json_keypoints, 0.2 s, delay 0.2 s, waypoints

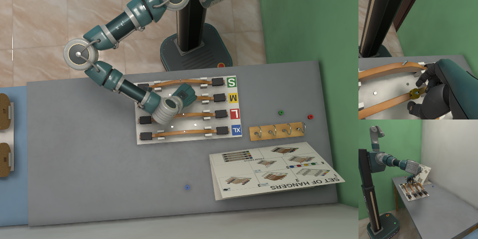R 314 -255 894, 1 1 -100, -40 92 0, 19, tips 15 23 124, 15 71 125, 7 43 72, -10 41 63, -22 40 57. Base. Camera 540 -372 2119, -12 5 -99, 44 90 -1
{"arm": {"points": [312.9, -256.1, 1013.5, 321.5, -273.4, 893.5, 305.7, -237.2, 893.6], "thumb": [14.9, 22.8, 124.1], "index": [15.0, 71.1, 125.0], "middle": [6.6, 43.4, 72.0], "ring": [-9.6, 41.3, 63.2], "little": [-21.7, 39.9, 57.1]}, "base": [0.0, 0.0, 0.000]}

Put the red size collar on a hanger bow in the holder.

{"arm": {"points": [313.2, -256.5, 1014.8, 321.5, -274.0, 894.7, 305.7, -237.3, 894.9], "thumb": [15.0, 22.6, 124.2], "index": [14.5, 70.5, 124.9], "middle": [6.6, 43.5, 73.6], "ring": [-9.6, 40.8, 65.4], "little": [-21.3, 39.6, 58.3]}, "base": [-0.2, -0.3, 0.000]}
